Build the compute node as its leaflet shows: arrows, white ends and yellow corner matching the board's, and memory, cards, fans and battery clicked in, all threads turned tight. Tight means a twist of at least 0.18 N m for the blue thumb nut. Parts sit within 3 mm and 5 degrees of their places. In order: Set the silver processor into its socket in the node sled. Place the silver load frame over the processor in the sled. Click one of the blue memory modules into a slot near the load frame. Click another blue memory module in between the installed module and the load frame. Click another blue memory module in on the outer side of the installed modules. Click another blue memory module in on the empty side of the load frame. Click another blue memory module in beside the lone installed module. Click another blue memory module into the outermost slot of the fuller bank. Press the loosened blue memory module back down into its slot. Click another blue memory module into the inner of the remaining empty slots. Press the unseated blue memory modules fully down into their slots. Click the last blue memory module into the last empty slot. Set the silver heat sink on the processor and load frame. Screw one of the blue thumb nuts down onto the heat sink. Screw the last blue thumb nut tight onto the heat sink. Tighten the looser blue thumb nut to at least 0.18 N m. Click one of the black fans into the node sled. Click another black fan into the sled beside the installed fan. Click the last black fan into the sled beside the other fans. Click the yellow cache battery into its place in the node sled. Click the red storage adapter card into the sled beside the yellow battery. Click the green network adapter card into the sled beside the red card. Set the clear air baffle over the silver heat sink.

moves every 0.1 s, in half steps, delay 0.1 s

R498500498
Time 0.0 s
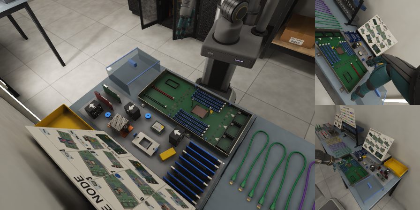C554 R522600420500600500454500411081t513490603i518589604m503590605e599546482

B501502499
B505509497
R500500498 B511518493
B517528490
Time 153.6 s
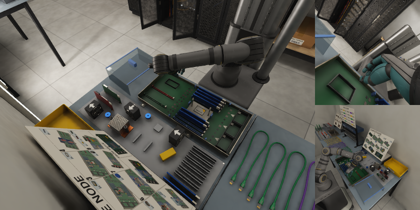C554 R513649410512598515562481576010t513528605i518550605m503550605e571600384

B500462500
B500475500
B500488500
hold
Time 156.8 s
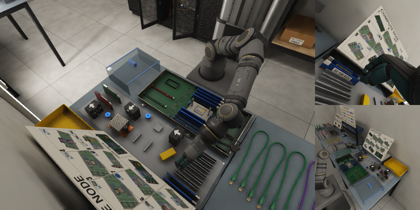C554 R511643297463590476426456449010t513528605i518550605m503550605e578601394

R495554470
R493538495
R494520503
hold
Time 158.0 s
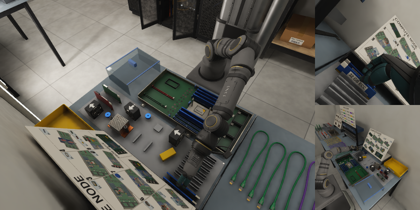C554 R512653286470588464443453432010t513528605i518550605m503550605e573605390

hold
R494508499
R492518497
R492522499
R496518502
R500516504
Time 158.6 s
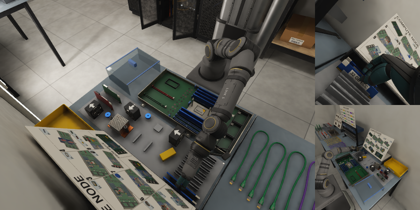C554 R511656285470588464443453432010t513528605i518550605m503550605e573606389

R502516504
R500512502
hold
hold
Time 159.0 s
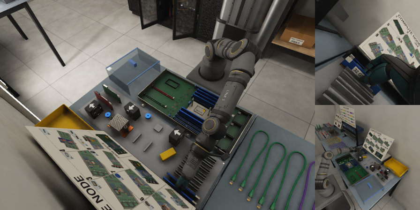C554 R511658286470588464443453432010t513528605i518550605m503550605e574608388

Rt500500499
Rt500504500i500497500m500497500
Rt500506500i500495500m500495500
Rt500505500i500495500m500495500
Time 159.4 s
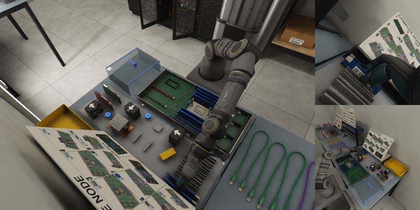C554 R511659286470588464443453432007t513529605i518549605m503549605e574608388

Rt500500499i500494500m500494500
Rt500505498i499498499m500499499
Rt500510497i499496498m501499498
hold
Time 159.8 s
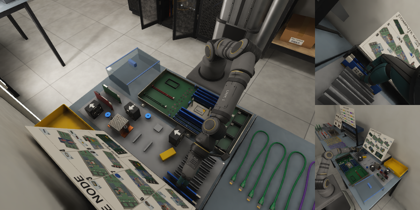C554 R511659286470588464443453432003t513530605i518545606m503545606e574608388

hold
Rm500498500
Rt501509497
R496498500m500498499
R496486500
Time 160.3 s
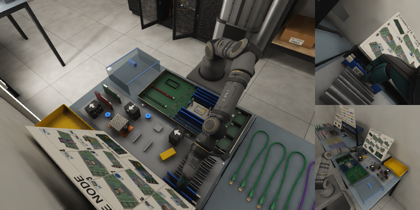C554 R511659286470588465443453432002t513531605i518545605m504546605e574608388

R496470498
R496444498
R498424504500502498500
R505410526504502498500
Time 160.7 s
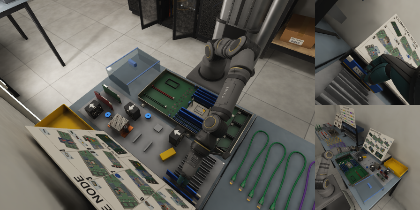C554 R511653286470588464443453432001t513532604i518546605m504546605e573606390

R510412555509500495500
R516434591517500494500
R522458618521500492500
R527478634525500489500
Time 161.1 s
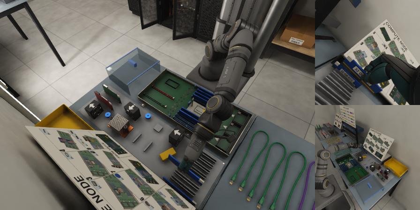C554 R513639297472591470442459430001t513532604i518546605m504546605e570595399

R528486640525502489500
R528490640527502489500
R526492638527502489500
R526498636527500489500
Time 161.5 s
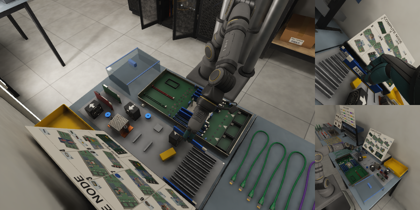C554 R519636321478596484439473425001t513532604i518546605m504546605e570583420

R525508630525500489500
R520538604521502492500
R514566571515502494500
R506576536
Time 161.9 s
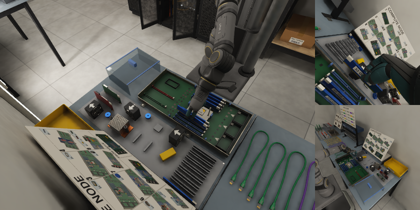C554 R523640343483599497438487423001t513533604i518546605m504546605e563579440

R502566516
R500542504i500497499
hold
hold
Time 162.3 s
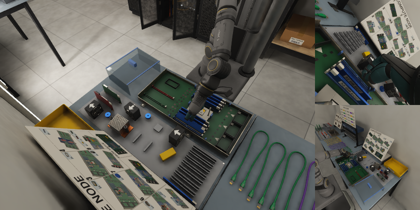C554 R524650346484599500437489423000t513536603i518545605m504545604e563579440

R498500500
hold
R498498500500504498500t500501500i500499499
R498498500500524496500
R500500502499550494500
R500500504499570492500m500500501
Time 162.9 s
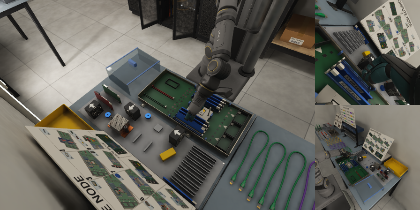C554 R524650346485599500434490425000t513536603i518545605m504545604e563579439

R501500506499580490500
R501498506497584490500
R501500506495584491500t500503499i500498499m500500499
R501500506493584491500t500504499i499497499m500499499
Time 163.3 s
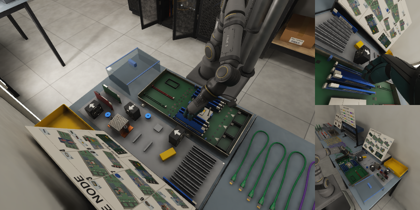C554 R524650347492600504407494463000t513536603i518545605m504545605e567580430

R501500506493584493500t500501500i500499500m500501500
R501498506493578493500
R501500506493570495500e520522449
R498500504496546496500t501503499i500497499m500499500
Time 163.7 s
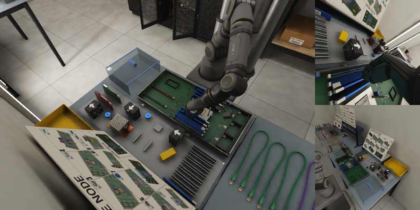C554 R525650348499600502401498514000t513536604i518545605m504545605e571583419

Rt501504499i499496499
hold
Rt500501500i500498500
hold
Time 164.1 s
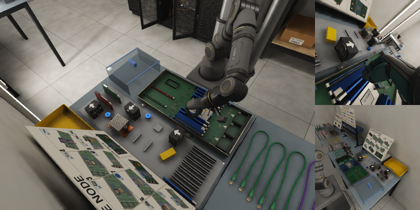C554 R525650348500600501406500533000t512536604i518545605m504545605e573585415

Rt501502499
Rt509505499i500511502m499504502
Rt528515492i503538500m499526506
Rt538527481i505561487m499555501
Rt531535470i503560476m500568487
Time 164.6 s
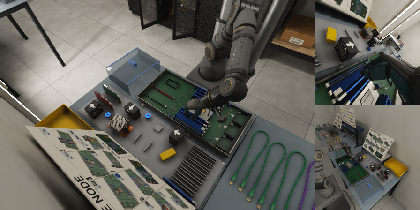C554 R525650348500600501406500533007t531544601i520568608m503560610e573585415

Rt509538465i501538479m501558475
Ri500516487m501529481
Rt495513487i500506494m501508494
Rt497501499i497495505m500494505
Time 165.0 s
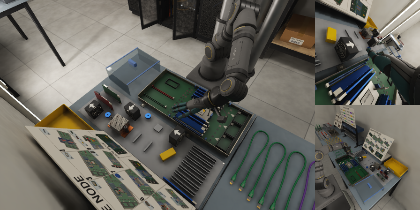C554 R525650348500600501406500533024t551584565i522617586m503624590e573585415

Rt498488508i492472518m499463516
Rt490476511i493443521m500426501
Rt480466507i496433513m502424470
Rt473463496i499453502m503452460
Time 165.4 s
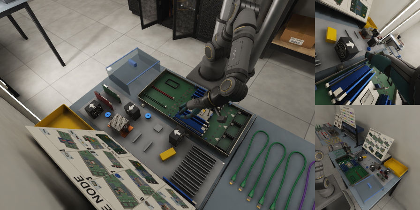C554 R525650348500600501406500533000t543570574i514578607m503567603e573585415

Rt481474494i500476497m502484472
Rt488484495i500493498
Rt495494498i500497499m500499495
R498500500500504500500t497497499i501496499m500500495
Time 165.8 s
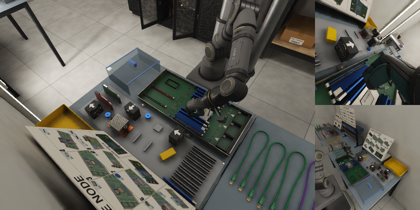C554 R525650348500600501406500533000t520539568i514543605m505536567e573585415

R500504500500518500500
R500510500500534500500
R500516500498542500500i500499500
R498520500498536500500
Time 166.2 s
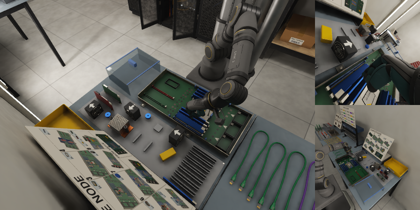C554 R525651348500600500411500545000t518537568i515540605m505537562e573586412

R498518502500522500500
R500514504500510500500
R503508508
R505504509
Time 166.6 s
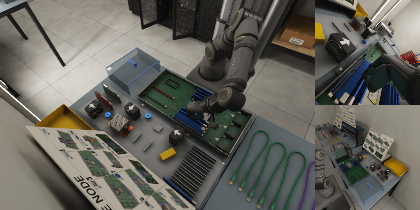C554 R525655349500600500418500557000t518537568i515540604m505537562e574589408

hold
hold
Ri499501500
Ri499502501
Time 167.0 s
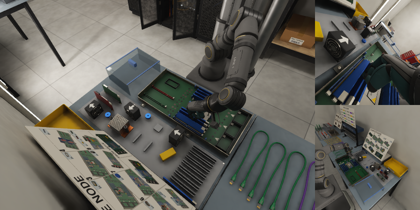C554 R526655349500600500417500556000t518537568i515539604m505537562e574588409

hold
hold
R498502502
R496506502i500501500
R496506500
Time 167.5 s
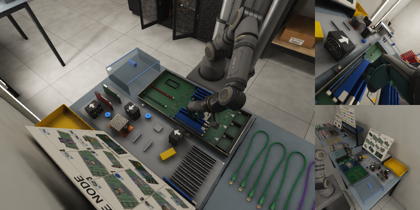C554 R526655349500600500417500556000t518537568i514540604m505537562e574588409

R496506498i500499500
R496502496i499502501
R493502495i500501501
R491500493i499503501
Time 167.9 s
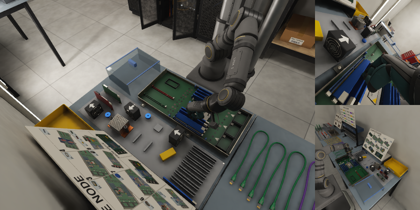C554 R526655349500600500418500557000t518537568i515539604m505537562e574589408

R491500491
R491498491
R491498491i499504501
R489498491
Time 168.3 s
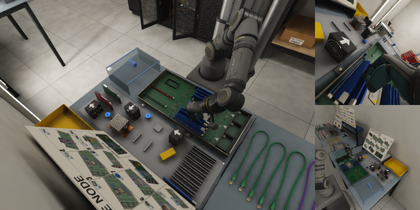C554 R525655348500600500418500557000t518537568i515539604m505537562e574589407

R489498491
R489498489
R491500489
R491502491
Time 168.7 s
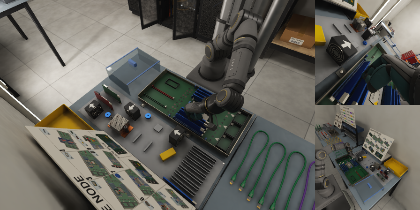C554 R524654347500600500418500557000t518537568i515538604m505537562e573590406

R491502491i499505502
R491502489
R491504491i499506502
R493504493i499506502
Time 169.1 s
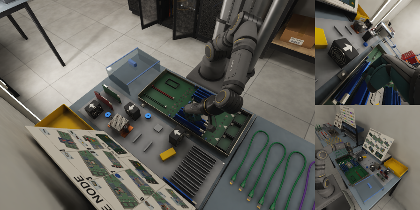C554 R522653345500600500418500557000t518537568i515539604m505537562e573591405

hold
hold
hold
Ri499506502
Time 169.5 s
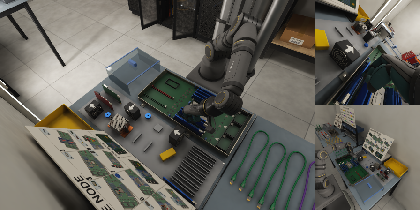C554 R522653344500600500418500557000t518537568i515540604m505537562e573592404

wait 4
R496504500
R496504498i499507502
R496500498
R496496498
R496490500
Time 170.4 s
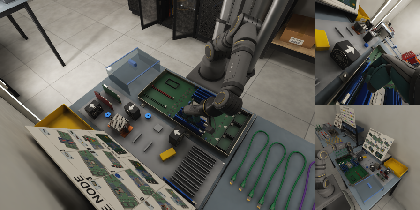C554 R522653344500600500418500557000t518537568i514541605m505537562e573592404

R496484500i499504501
R498478500i500497499
R498476500i501495499
Ri501495499
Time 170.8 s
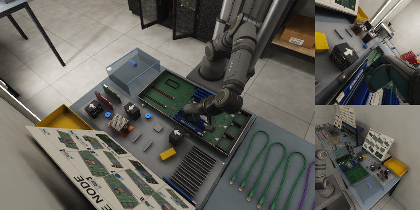C554 R521651344500600500418500557000t518537568i514544606m505537562e572591404

R498490500
hold
hold
hold
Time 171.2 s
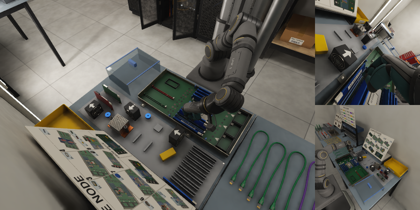C554 R521649344500600500418500557000t518537568i515540605m505537562e572591404

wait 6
Rt500501505i499506502
Rt498495522i498520503
Rt496475535i498537502
Rt496459530i499537499
Rt497458514
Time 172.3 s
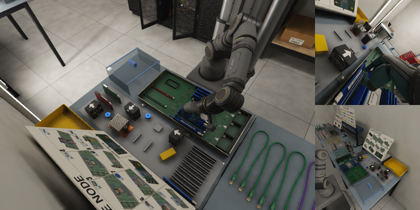C554 R521649344500600500418500557014t515526597i512567608m505537562e572591404

Rt499475502i501516496
Rt499488499
hold
Rt500497499i500503499
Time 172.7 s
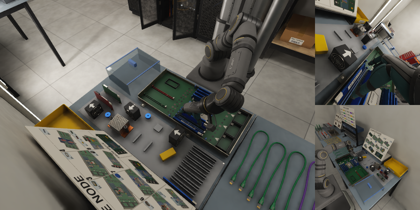C554 R521649344500600500418500557058t513491604i513587605m505537562e572591404

Rt500503501i499498501
R498500502500496500500t500508501i499491501
R498500500500490500500t500514501i500489501
R500500500500484500500t500512500i500488500
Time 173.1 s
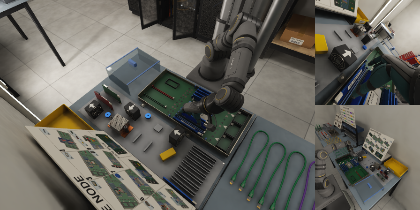C554 R521649344500600500417500556051t513496605i512581606m505537562e572591404

R500500500500478500500t500510500i500489500
R500500500500472500500t500510500i500489500
R498498500500466500500t500513500i500488500
R498498500500460502500i500488500
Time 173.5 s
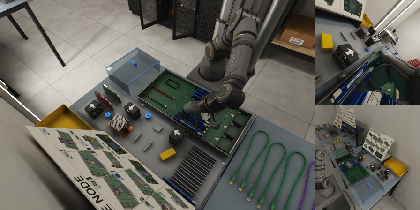C554 R521649344500600500410500543030t513510605i513567606m505537562e572589407

R498498500500456502500t500509500i500488500
R498500500500452502500t500509500i500494500
R498500500500448502500t500502499i500495499
R498500500500444502500t501518494i503480493m500500499
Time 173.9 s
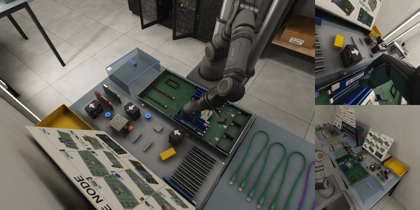C554 R521649344499600500401499517012t513521605i513556606m505537562e572585414

R500498500500442502500t500503500i500498500m500500501
R498498500500442502500t501512497i502490497m500500499
R498498500500442502500t499494502i498509503m500500501
R498500500498444500500t500496502i499507502
